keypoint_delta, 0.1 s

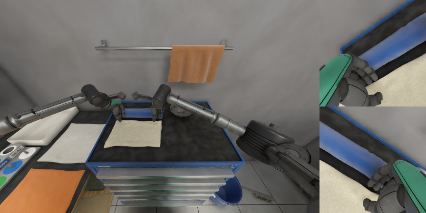R -31 409 430, -13 99 -9, 0 9 100, 24, tips 15 28 124, 21 66 126, 4 67 125, -12 66 121, -28 68 110. L -214 409 429, 12 99 -9, -1 -9 -100, 24, tips 15 -27 124, 21 -66 125, 4 -66 125, -12 -67 122, -28 -69 109. Base. Head 0 36. Camera 581, 0 61 79, 100 0 0

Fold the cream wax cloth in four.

R500481486500504514500499514t500500500i500501500m500500500r500500500l500500500 L500482486501503510501498519t500500500i500500500m500500500r500500500l500500500 B500500500 E499500
